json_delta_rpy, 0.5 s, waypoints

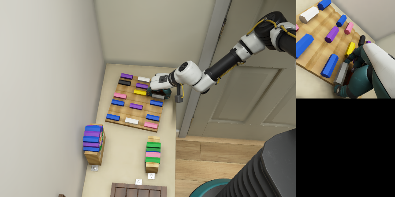R 263 -563 32, -5 -9 -100, 86 -51 1, 37, tips 15 11 125, 15 81 125, 6 44 74, -10 40 66, -21 39 60. Camera 533 33 1040, -19 -50 -85, -95 32 2

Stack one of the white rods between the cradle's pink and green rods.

{"arm": {"position": {"x": 0.7, "y": -0.2, "z": 5.2}, "rotation": {"roll": -0.1, "pitch": -0.1, "yaw": 0.0}, "grip": 0.19, "thumb": {"thumb_x": 0.3, "thumb_y": 6.7, "thumb_z": -0.5}, "index": {"index_x": 0.4, "index_y": -8.4, "index_z": -0.4}, "middle": {"middle_x": 0.0, "middle_y": 0.0, "middle_z": -1.4}, "ring": {"ring_x": 0.0, "ring_y": 0.1, "ring_z": -1.5}, "little": {"little_x": 0.5, "little_y": 0.0, "little_z": -2.0}}}
